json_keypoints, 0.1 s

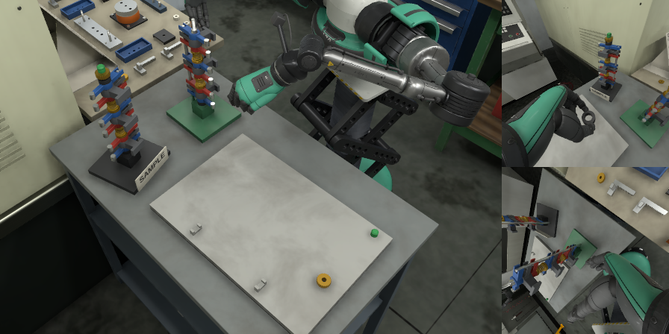R 404 -235 247, -2 99 -17, 40 -15 -90, 96, tips 15 -12 123, 21 106 124, 4 106 125, -13 107 122, -28 104 102. L 512 180 291, -3 -47 -88, -100 5 1, 14, tips 15 -27 124, 15 -66 126, 7 -45 63, -10 -43 56, -22 -42 51. Base. Camera 918 925 1079, -31 -55 -77, -86 50 -1
{"right": {"points": [406.1, -353.5, 267.0, 380.4, -226.8, 299.2, 427.2, -243.7, 194.4], "thumb": [15.0, -12.0, 123.1], "index": [21.1, 105.7, 124.2], "middle": [4.0, 106.2, 125.3], "ring": [-12.5, 106.7, 121.6], "little": [-28.2, 104.4, 102.2]}, "left": {"points": [515.9, 235.5, 396.9, 495.3, 180.4, 290.9, 529.4, 178.8, 290.6], "thumb": [15.4, -26.6, 124.3], "index": [15.4, -66.1, 125.6], "middle": [6.7, -45.3, 63.1], "ring": [-10.0, -42.5, 56.0], "little": [-21.8, -41.8, 50.8]}, "base": [0.0, 0.0, 0.000]}

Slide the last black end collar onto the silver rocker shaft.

{"right": {"points": [405.9, -353.8, 267.1, 380.3, -227.1, 299.4, 427.1, -244.0, 194.6], "thumb": [14.9, -11.9, 123.1], "ring": [-12.6, 106.7, 121.6], "little": [-28.2, 104.3, 102.2]}, "left": {"points": [510.7, 188.8, 428.5, 495.7, 133.0, 322.8, 515.8, 131.8, 322.5], "thumb": [16.4, -33.1, 122.8], "index": [16.3, -59.1, 124.1], "middle": [6.7, -45.3, 63.0], "ring": [-10.1, -42.7, 55.8], "little": [-21.5, -41.8, 50.7]}, "base": [0.2, 0.0, 0.000]}
